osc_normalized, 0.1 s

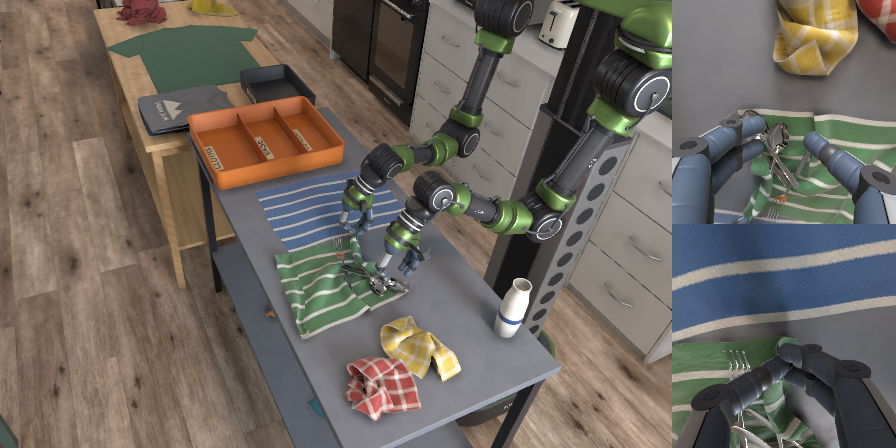R 553 -93 46, 0 0 -100, -100 8 0, 0, tips 0 -4 142, 12 4 145, -12 6 145. L 578 168 133, 0 0 -100, 99 11 0, 34, tips 0 26 146, 12 -25 147, -12 -25 147. Base. Camera 1150 924 1083, -35 -67 -65, -90 42 5

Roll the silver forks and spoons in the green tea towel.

[-0.034, -0.005, -0.004, 0.000, 0.000, 0.000, 1.00, 0.000, 0.000, 0.000, 0.000, 0.000, 0.000, 0.000, 0.000, 0.000, 0.000, 0.000, 0.000, 0.000, 0.000, 0.000, 0.46, 0.000, 0.000, 0.000, 0.000, 0.000, 0.000, 0.000, 0.000, 0.000, 0.000, 0.000, 0.000]
